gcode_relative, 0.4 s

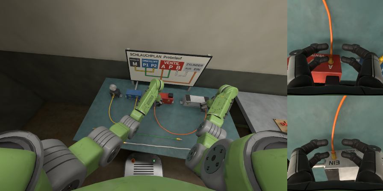R 471 -518 60, 1 0 -100, 22 98 0, 30, tips 18 -23 130, 18 23 130, -18 23 131, -18 -23 130. L 534 -89 60, 3 0 -100, 9 100 0, 30, tips 18 23 131, 18 -23 131, -18 -23 131, -18 23 130. Base. Head 0 54. Camera 108 -5 777, 59 0 -81, 0 -100 0

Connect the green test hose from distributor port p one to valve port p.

T1 G91 G1 X-24.5 Y58.8 Z11.1 A-0.1 B0.2 C-12.5 S29.7
T2 G91 G1 X-24.5 Y80.7 Z12.1 A-0.2 B0.3 C13.3 S30.4
